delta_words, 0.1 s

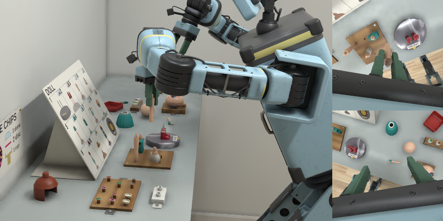R 46 384 1987, -39 90 -17, -42 -1 91, 80. L -28 489 1695, 0 100 0, 70 0 71, 15. Base. Camera 657, 1 29 96, 100 -4 0

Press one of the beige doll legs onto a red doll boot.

R right 0 L right 24 up 4 away 52 cw 3 close 15 B500500500
